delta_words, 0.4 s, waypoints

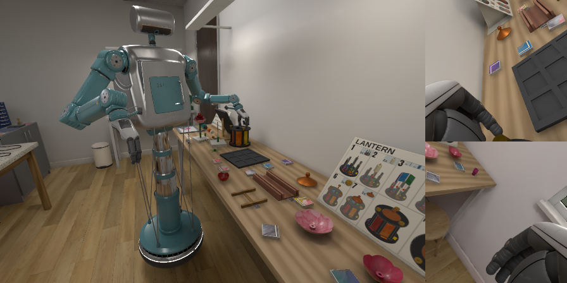R -281 257 632, 0 100 0, 58 0 -82, 30, tips 15 25 124, 21 69 125, 4 70 126. L 214 348 1379, -1 100 0, -66 0 75, 16, tips 15 -25 124, 15 -69 125, 6 -43 74. Base. Camera 499, -1 31 95, 100 3 0

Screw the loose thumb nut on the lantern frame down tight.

R right 0 ccw 1 open 1t500500500i500500500m500500500 L left 7 up 1 near 12 tipaway 0 open 1t500501500i500501500m500499500 B500500500
